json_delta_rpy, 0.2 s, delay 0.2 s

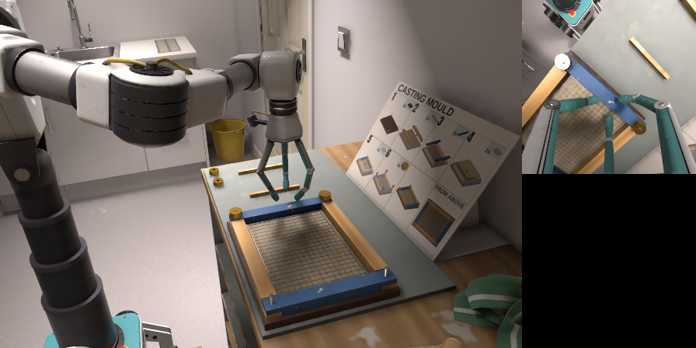R 581 -211 942, 0 0 -100, 98 22 0, 42, tips 0 -27 199, 24 14 200, -23 14 199. Base. Camera 315 -1049 1459, 21 86 -47, 96 -27 -6

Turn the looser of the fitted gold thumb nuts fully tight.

{"arm": {"position": {"x": -23.1, "y": 0.0, "z": 0.2}, "rotation": {"roll": 0.0, "pitch": 0.0, "yaw": 23.4}}}
